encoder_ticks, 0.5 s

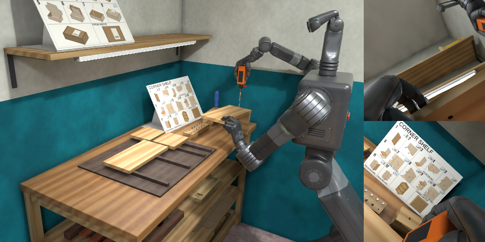R joints 99 79 -74 102 81 -78 24, 469 -435 333, 2 0 -100, 100 -2 2, 36, tips 15 20 124, 20 71 125, 5 71 125, -12 68 122, -28 67 109. L joints 39 -10 -94 53 -103 -91 125, 455 -170 146, 95 -22 20, 20 -4 -98, 11, tips 14 -35 123, 23 -61 124, 3 -60 125, -10 -43 56, -22 -42 51. Torso joints 314. Base. Camera -77 1287 689, 45 -83 -34, -88 -48 3
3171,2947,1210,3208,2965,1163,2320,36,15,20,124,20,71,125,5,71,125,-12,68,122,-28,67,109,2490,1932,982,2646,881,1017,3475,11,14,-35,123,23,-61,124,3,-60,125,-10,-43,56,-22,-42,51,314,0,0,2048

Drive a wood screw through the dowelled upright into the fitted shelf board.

3158,2952,1205,3215,2959,1179,2324,21,15,44,118,19,53,120,5,59,121,-11,64,121,-28,67,109,2490,1931,982,2644,881,1014,3477,0,17,-58,114,22,-57,123,5,-41,115,-10,-43,56,-21,-42,51,314,0,0,2048
